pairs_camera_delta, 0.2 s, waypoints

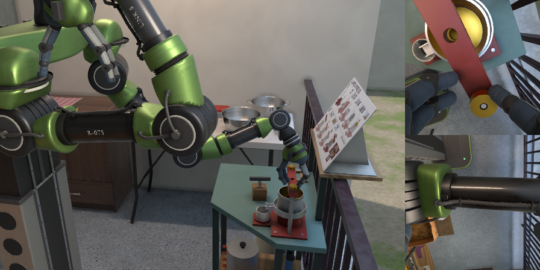R -244 -123 768, 1 92 40, 98 8 -19, 126, tips 0 -75 146, 12 74 147, -12 74 147. L 327 171 1441, 1 92 40, 76 25 -60, 33, tips 0 26 146, 12 -23 146, -12 -24 146. Base. Camera 1762, -1 -92 -40

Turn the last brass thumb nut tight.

R: position x=-2 y=+1 z=-1 rotation rx=+0.0 ry=+0.1 rz=-0.2 | L: position x=-15 y=+16 z=-37 rotation rx=+0.4 ry=-0.1 rz=+0.4 grip=-1 thumb thumb_x=+0 thumb_y=+0 thumb_z=+0 index index_x=+0 index_y=+0 index_z=+0 middle middle_x=+0 middle_y=+1 middle_z=+0 | base forward=+0 left=+0 turn_left=+0.0
